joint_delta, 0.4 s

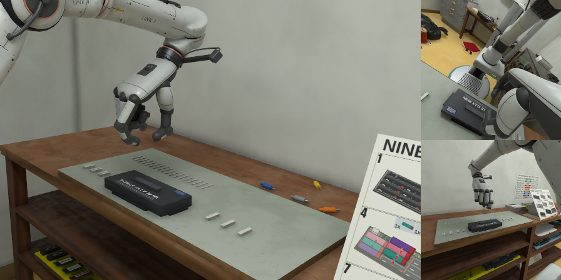R joints -3 30 72 -60 154 124, 544 23 143, 0 0 -100, -100 9 0, 19, tips 24 38 155, 24 95 157, 9 62 105, -14 57 94, -30 56 85. Torso joints 372. Base. Camera -110 -701 437, 74 61 -28, 64 -76 5

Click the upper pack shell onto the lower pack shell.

R500501501497502499501t500500500i501499500m500500500r500500500l500500500
